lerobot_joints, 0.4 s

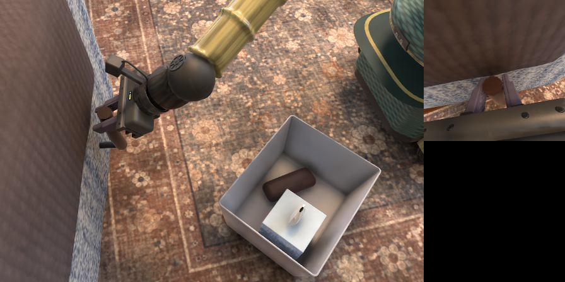R joints 1 75 44 50 -104 45 -104, 876 110 359, 76 -22 -61, -20 -97 10, 28. Torso joints 101. Camera 776 534 945, -14 -49 -86, -97 23 3
{"j1.pos": 1.2, "j2.pos": 75.4, "j3.pos": 43.6, "j4.pos": 49.8, "j5.pos": -103.7, "j6.pos": 45.4, "j7.pos": -103.5, "grip.pos": 26, "t1.pos": 101.2}

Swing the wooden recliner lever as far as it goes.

{"j1.pos": -3.8, "j2.pos": 78.9, "j3.pos": 42.9, "j4.pos": 41.4, "j5.pos": -101.5, "j6.pos": 47.5, "j7.pos": -111.2, "grip.pos": 0, "t1.pos": 100.9}
